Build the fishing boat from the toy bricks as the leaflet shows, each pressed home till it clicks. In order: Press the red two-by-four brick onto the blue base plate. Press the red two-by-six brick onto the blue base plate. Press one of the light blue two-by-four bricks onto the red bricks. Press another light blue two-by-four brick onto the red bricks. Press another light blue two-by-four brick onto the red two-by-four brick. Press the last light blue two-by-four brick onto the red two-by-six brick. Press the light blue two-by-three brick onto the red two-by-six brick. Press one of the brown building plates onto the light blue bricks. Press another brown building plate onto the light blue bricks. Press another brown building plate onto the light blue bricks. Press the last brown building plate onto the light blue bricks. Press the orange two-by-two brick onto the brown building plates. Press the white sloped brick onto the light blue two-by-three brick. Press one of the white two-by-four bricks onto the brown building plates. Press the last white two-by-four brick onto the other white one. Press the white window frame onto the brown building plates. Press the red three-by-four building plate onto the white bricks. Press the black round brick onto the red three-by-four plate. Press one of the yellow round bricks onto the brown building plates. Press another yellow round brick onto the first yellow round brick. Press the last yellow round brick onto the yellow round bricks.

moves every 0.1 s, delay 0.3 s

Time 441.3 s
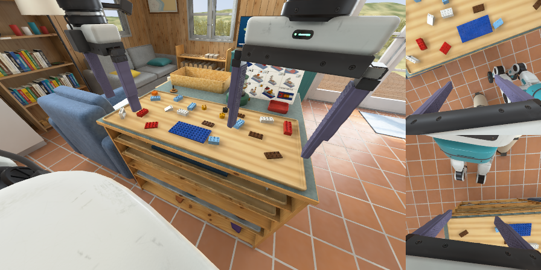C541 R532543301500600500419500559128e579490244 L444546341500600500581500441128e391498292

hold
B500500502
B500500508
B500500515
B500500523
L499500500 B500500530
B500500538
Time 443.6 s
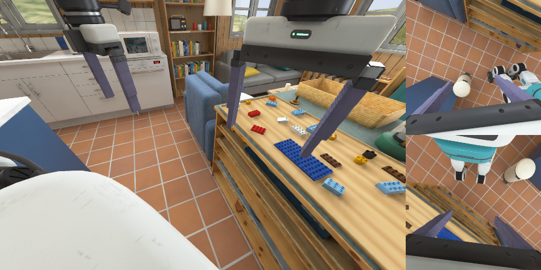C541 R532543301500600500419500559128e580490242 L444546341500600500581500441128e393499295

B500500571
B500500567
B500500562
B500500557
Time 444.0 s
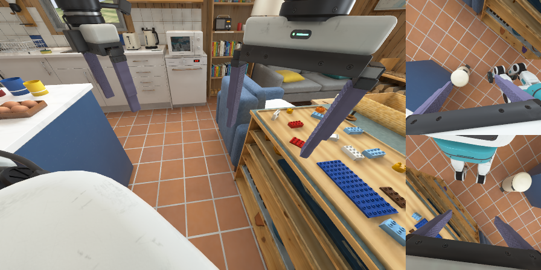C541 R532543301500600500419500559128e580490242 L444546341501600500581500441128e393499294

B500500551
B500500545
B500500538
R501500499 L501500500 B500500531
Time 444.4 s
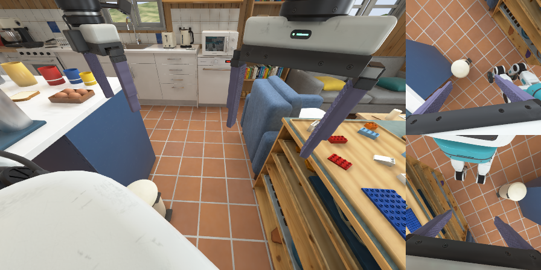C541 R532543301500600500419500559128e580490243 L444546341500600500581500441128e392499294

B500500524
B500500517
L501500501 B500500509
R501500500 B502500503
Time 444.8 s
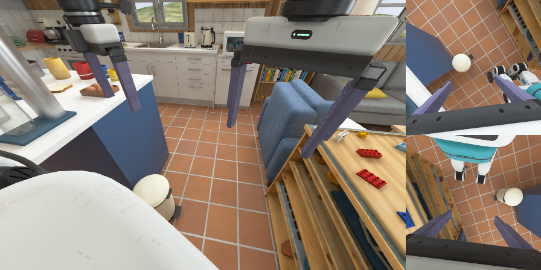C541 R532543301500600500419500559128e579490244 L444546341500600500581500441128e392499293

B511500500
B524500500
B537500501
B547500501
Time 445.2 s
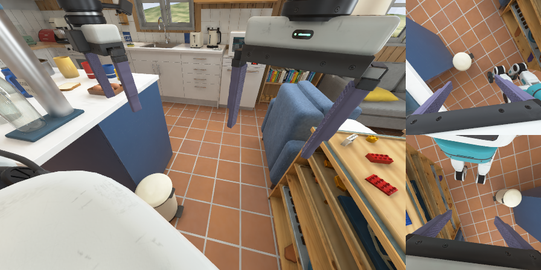C541 R532543301500600500419500559128e579490244 L445546341500600500581500441128e391498292

B555500501
B559500502
B561500502
B560500501
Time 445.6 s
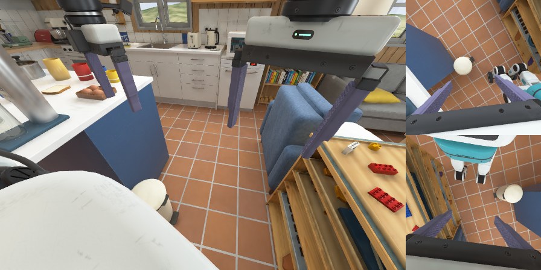C541 R532543301500600500419500559128e578490242 L444546341500600500581500441128e389498290

B555500501
B548500501
B538500501
B527500501
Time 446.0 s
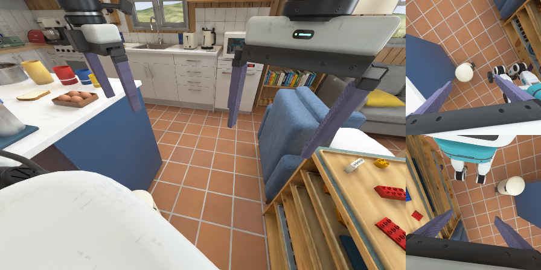C541 R532543301500600500419500559128e578490242 L444546341500600500581500441128e389498289

B514500500
B503500498
B499500491
B499500480
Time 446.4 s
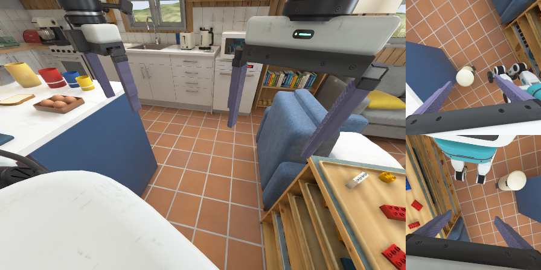C541 R532544301500600500419500559128e579490243 L444546341500600500581500441128e390498291

B500500469
B500500459
L501500500 B501500451
B501500443
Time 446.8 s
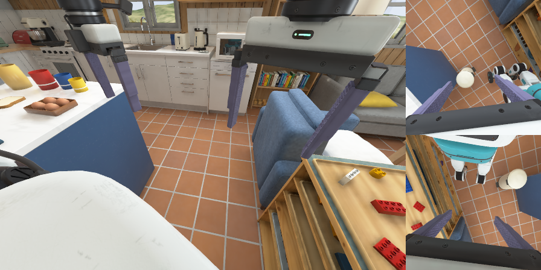C541 R532543301500600500419500559128e579490245 L444546341500600500581500441128e390498291

R501500500 B500500437
L501500500 B500500431
B500500427
B500500424
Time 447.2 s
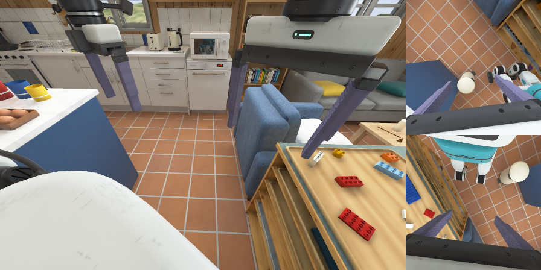C541 R532543301500600500419500559128e579490246 L445546341500600500581500441128e390498289

B500500423
B500500423
B500500424
B500500427
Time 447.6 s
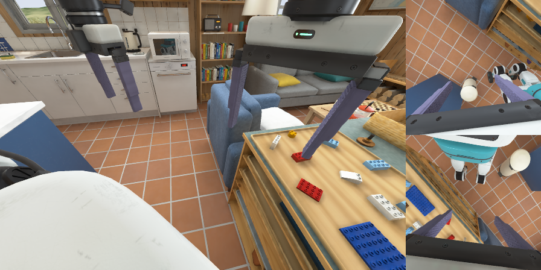C541 R532543301500600500419500559128e579490247 L445546341500600500581500441128e389498289

B500500432
R500500500 B500500438
B500500445
B500500452
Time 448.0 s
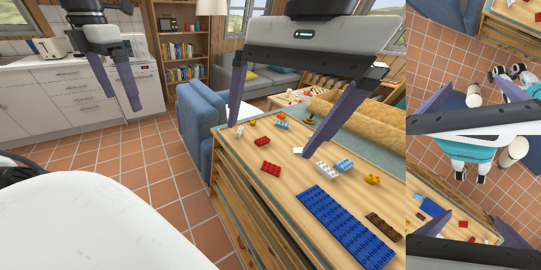C541 R532543301500600500419500559128e579490246 L445546341500600500581500441128e390498290

B500500461
L499500500 B500500471
B500500481
R499500500 B500500491
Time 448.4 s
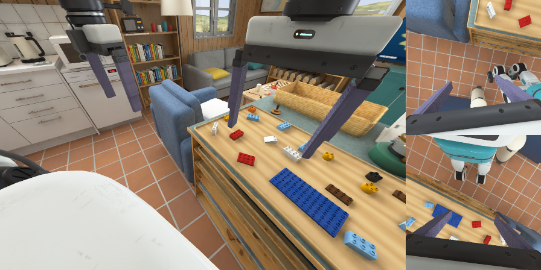C541 R532543301500600500419500559128e579490246 L445546341500600500581500441128e390498291

L499500499 B505500491
B515500477
L502500501 B527499459
B535499446
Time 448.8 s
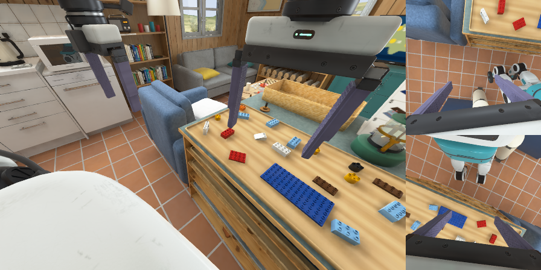C541 R532543301500600500419500559128e580490244 L445546341500600500581500441128e391498292

L502500502 B537498442
B535498445
B528499456
B518500472
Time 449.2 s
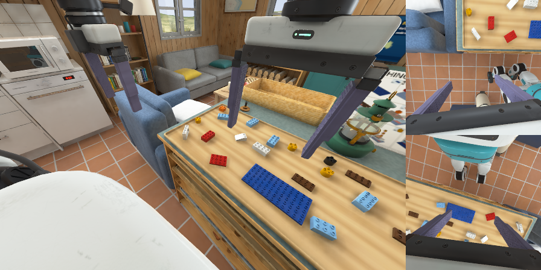C541 R532543301500600500419500559128e577490244 L445546341500600500581500441128e388498288

hold
L497499498
R498499499
hold
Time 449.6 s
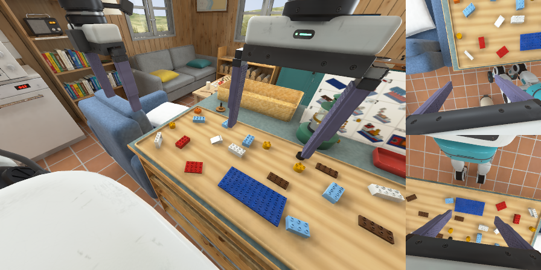C541 R532544301500600500419500559128e579490244 L445546341500600500581500441128e391498291

hold
hold
hold
hold
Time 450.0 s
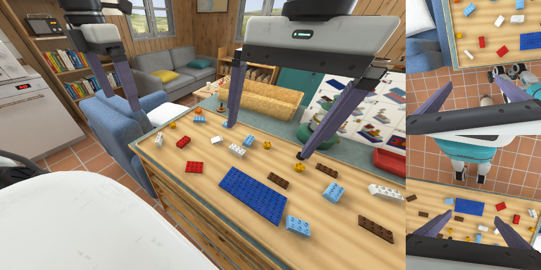C541 R532543301500600500419500559128e579490244 L444546341500600500581500441128e391498292

L500501500
L499502501500499499500
L497503501499498498500
L496505501499497496500
L496508502498497495500
L496510503498497495500
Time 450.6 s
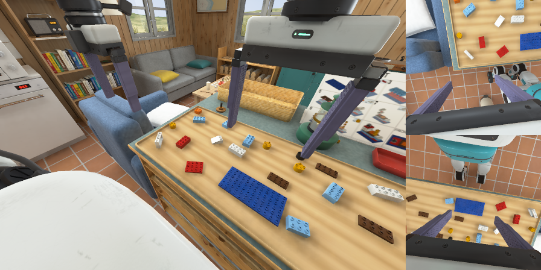C541 R532543301500600500419500559128e579490244 L444546342501600500581500442128e391499292

L497512503498496495500
L498514503497495494500
L500516503496496493500e492521503
L502517503496496492500e492525505
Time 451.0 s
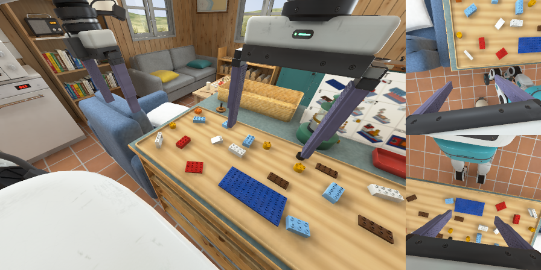C541 R532543301500600500419500559128e579490244 L442549342508600498584492446128e388504292

L505519503496496492500e494526507
L508520503495497493500e496526509
L512521504495499493500e499525512
L516521504495500493500e501526514
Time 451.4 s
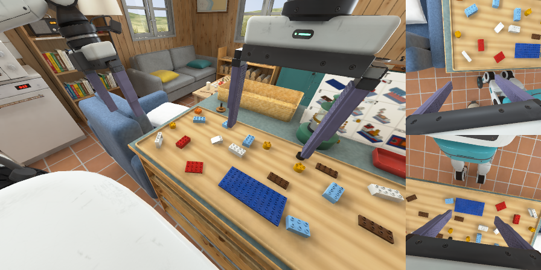C541 R532543301500600500419500559128e579490244 L442556344519598493585480452128e384513293

L520521503495500493500e503526515
L523520502495501494500e506523517
L526518502495502495500e509520520
L529516502496503497500e511517522
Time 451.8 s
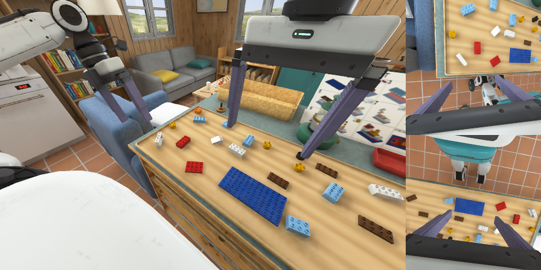C541 R532543301500600500419500559128e579490244 L448565345531594486583466456128e383525298

L531514502497504498500e515512523
L531512501498505499500
L530510501499505500500
Re500500500 L529507502500505501500e519500521
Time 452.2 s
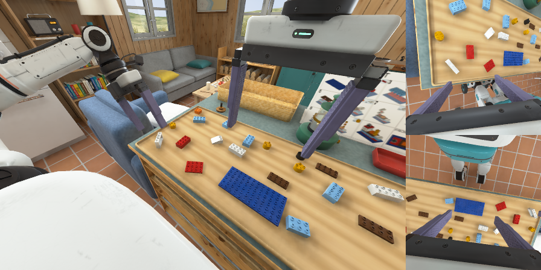C541 R532543301500600500419500559128e579490244 L459574346537590478579457457128e387534306

L527505502501505503500e521494520
Re500500500 L528502503503505505500e523487521
L523502504504505506500e521484517
L517500505504503506500e518483513
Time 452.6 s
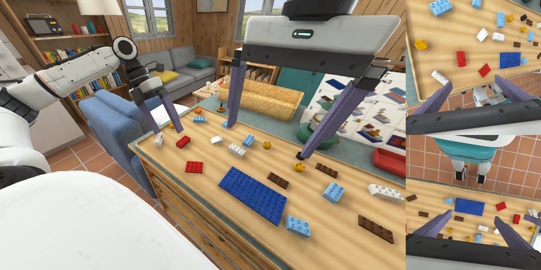C541 R532543301500600500419500559128e579490244 L472578347536590473576456452128e394537315

L513498506505502507500e517482511
L509497508506502507500e515481508
L506496509506501507500e513479505
L502495510507500507500e512479503
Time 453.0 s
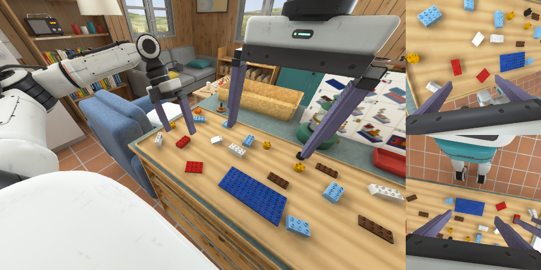C541 R532543301500600500419500559128e579490244 L482579349526593475576465445128e404531324

L500494511507500507500e510479501
L498493511506499506500e509480500
L496492511506498506500e507481498
L495492510506498506500e506483497
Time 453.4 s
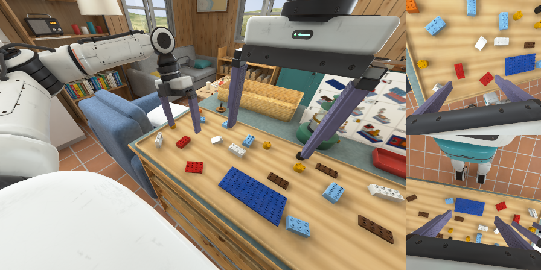C541 R532543301500600500419500559128e579490244 L485577353514598484578479441128e410521327

L495493509505499505500e505485497
L495494508504499504500e503488497
L496495506504499503500e502490497
L497496505503499502500e501492497
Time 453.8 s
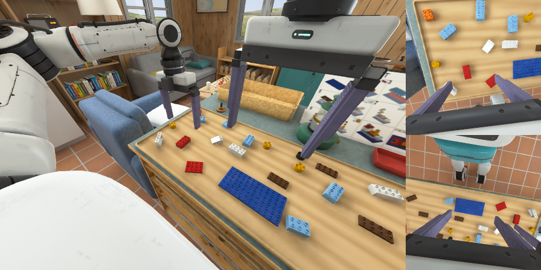C541 R532543301500600500419500559128e579490244 L483574357505600494581492442128e414513326

L498497503502499501500
hold
hold
R501500500500501500460 L500501500500500500460
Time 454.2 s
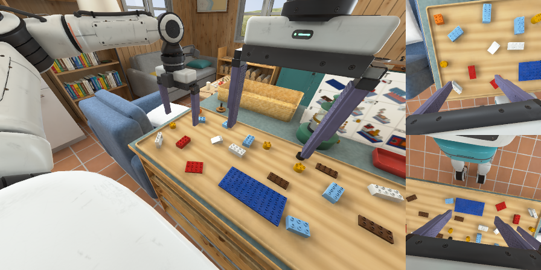C541 R532543301500600500419500559128e579490244 L481571360501600499582499443128e415508325

R505502499500503500460 L500506500500500500460
R510504498500507500460 L500514500500500500460e498512504
R517507498500512500460 L500526500500500500460e497521507
R523509497500516500460 L499535500500500500460e496525507
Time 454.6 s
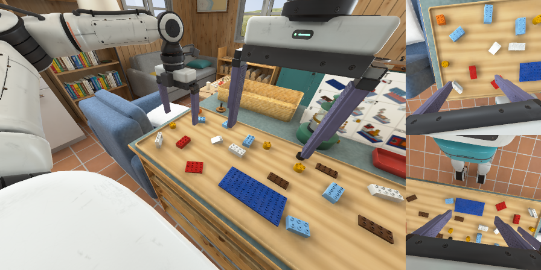C541 R532543301500600500419500559128e579490244 L481571361500600500582500443128e415508325

R526510496500518500460 L499535500500500500462e497523506
R527510496500519500460 L500530501e499515504
R527510496500519500460 L500522500500500500500
R527510496500519500465 L500513500
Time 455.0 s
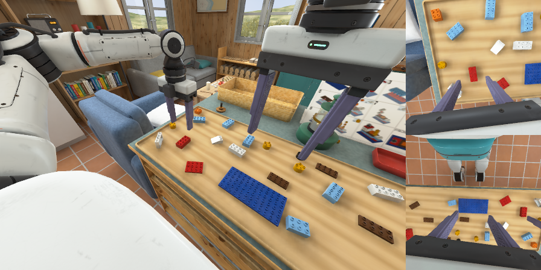C541 R539546300500600500431500572088e585490241 L481582360500600500582500443063e414516327

R527510496500519500500 L500506500
R527510496500519500500 L500502500
R527510496500519500500
R527510496500519500500
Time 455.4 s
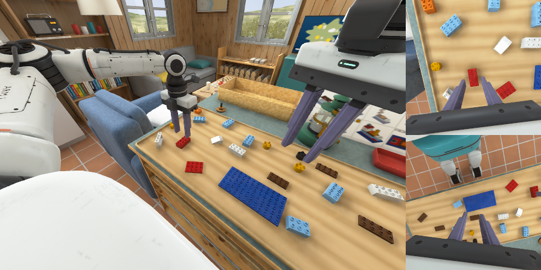C541 R551551298500600500455500589029e592491236 L481592361500600500582500443046e414520328

R527510496499518500500
R527510497500518500500e508500489
R527510497500519499500
R526509496500519499500
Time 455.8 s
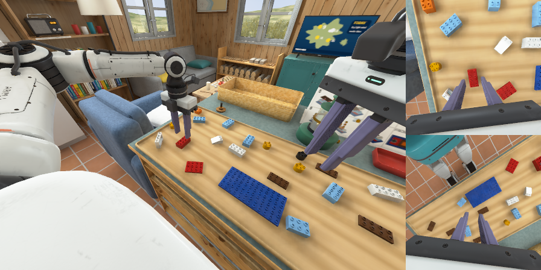C541 R563556297500600500483500599030e599493230 L481593361500600500582500443046e414521328

R526510496500519500500
R527511496500519500500
R527510496500519500500
R527510496500518500500
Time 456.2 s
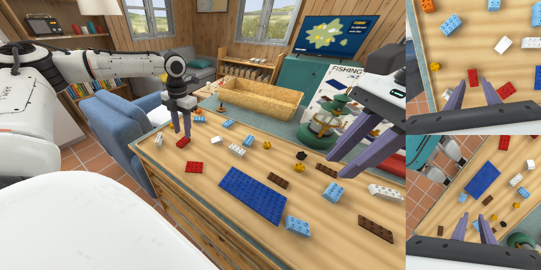C541 R575560295500600500512500599030e603493225 L481592361500600500582500443046e414521328

R527510496500518500500
R527510496500519500500
R527510496500519499500
R527510496500519499500e504502493
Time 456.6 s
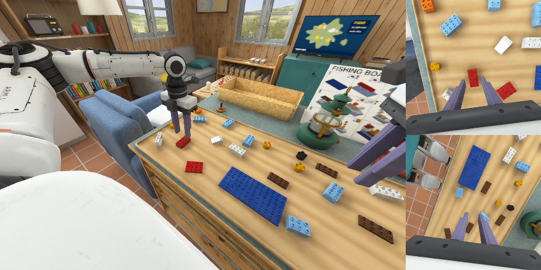C541 R587565293500600500540500592030e607496221 L481592361500600500582500443046e414521328

R527510496500519500500e504502494
R527510497500519500500
R527510496500518500500
R527510496500518499500
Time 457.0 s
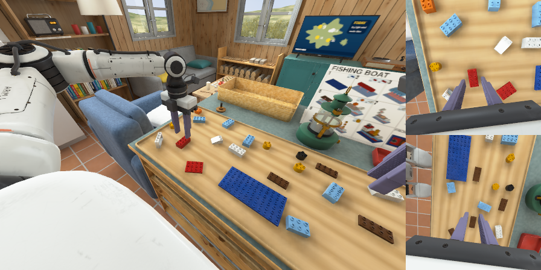C541 R599569292500600500565500576030e610498217 L481592361500600500582500443046e414521328

R527510496500519499500
R526510496500519500500
R527510496500519500500
R527510496500519500500e507512497
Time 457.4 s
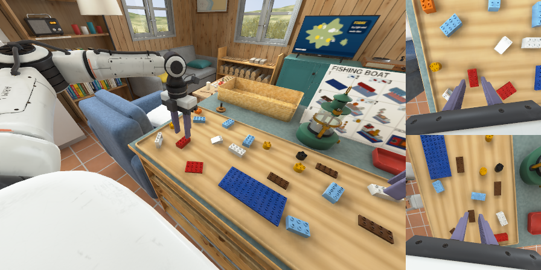C541 R611574290500600500584500554030e613500215 L481592361500600500582500443046e414521328

R527511496500519499500e507513498
R527511497500518499500e504509499
R527510497500518500500
R527510496500519500500e505511500
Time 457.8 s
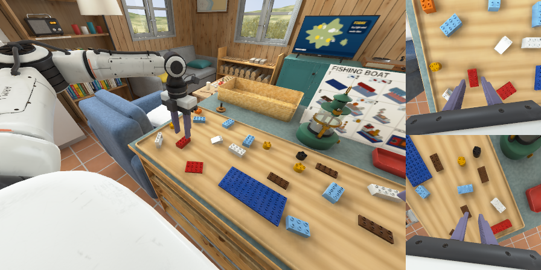C541 R623578288499600500596501527030e615504214 L481593361500600500582500443046e414521328

R527510496500519499500e506514499
R527510496500519499500
R526510496500519500500
R526510496500518499500
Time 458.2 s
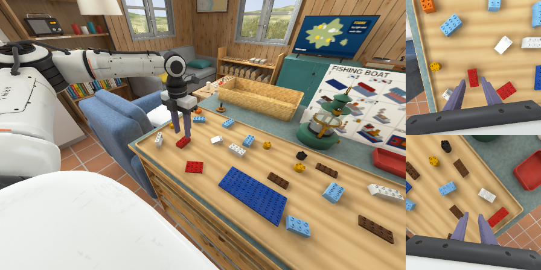C541 R635583287499600500600501498030e617509214 L481592361500600500582500443046e414521328

R527510496500518499500
R527510497500519499500
R525510497501518500500
R521509497501515500500
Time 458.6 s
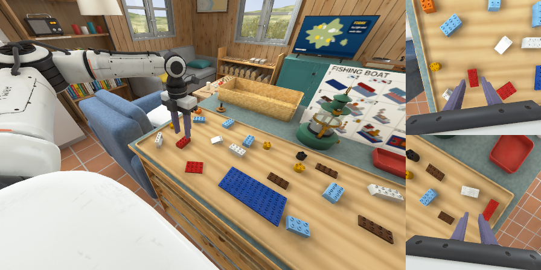C541 R647587285500600500595500469030e619514216 L481593361500600500582500443046e414521328

R516506498500511499500
R510503499500506499500
R505501499500503499500
hold
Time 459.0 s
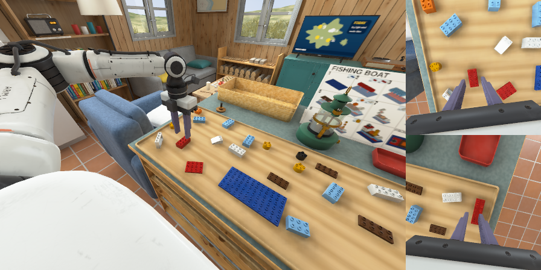C541 R658592284499600500584501445030e619519220 L481593361500600500582500443046e413521328

R500500500
hold
L500501500
L499507499
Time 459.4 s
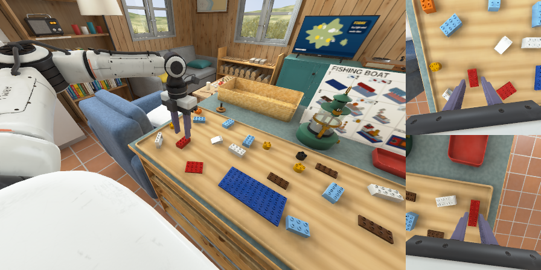C541 R661593283500600500580500440030e618520221 L481593361500600500582500443046e414521328

L499515499
L499520500
L500521500
L500517499
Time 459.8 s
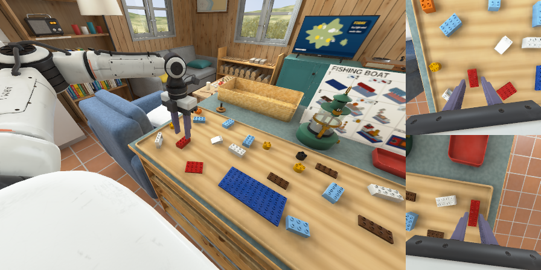C541 R661593283500600500580500440030e618520221 L481594361500600500582500443046e413521328

L500511500e499508501
L500505500e500506501
Le499503500
hold
